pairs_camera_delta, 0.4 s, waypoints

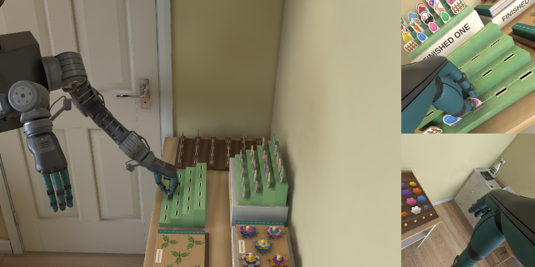R -326 129 1091, -1 85 53, 48 47 -74, 96, tips 15 -12 123, 21 106 124, 4 106 125, -13 107 122. L -120 214 1741, 10 85 52, -99 4 12, 0, tips 15 -40 124, 24 -54 125, 7 -53 125, -10 -42 56. Base. Camera 1151, 1 -85 -53

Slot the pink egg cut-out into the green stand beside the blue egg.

R: position x=+0 y=+0 z=+0 | L: position x=+0 y=+2 z=+1 thumb thumb_x=+1 thumb_y=-10 thumb_z=-3 index index_x=-1 index_y=+4 index_z=-1 middle middle_x=-1 middle_y=+6 middle_z=-3 ring ring_x=+0 ring_y=+0 ring_z=+1 | base forward=+0 left=+0 turn_left=+0.0
